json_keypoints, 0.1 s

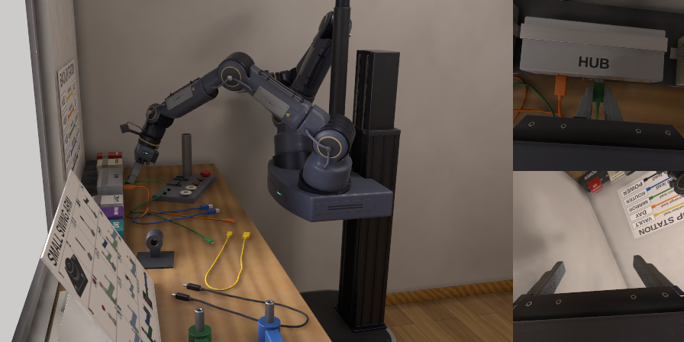R 210 -377 319, 98 -16 -14, 20 92 34, 110. L 630 -84 64, 44 0 -90, 0 -100 0, 16. Base. Camera 646 1603 548, -24 -93 -27, -97 24 1
{"right": {"points": [92.5, -356.8, 336.5, 196.4, -436.2, 297.5, 222.8, -316.8, 341.5]}, "left": {"points": [577.6, -83.8, 171.6, 629.9, -102.4, 63.6, 630.0, -66.3, 63.5]}, "base": [0.0, 0.0, 0.000]}

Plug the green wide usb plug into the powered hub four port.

{"right": {"points": [92.3, -356.8, 336.5, 196.3, -436.2, 297.6, 222.7, -316.7, 341.5]}, "left": {"points": [582.7, -83.4, 171.6, 635.6, -98.4, 64.0, 635.7, -69.5, 63.9]}, "base": [0.1, 0.0, 0.000]}
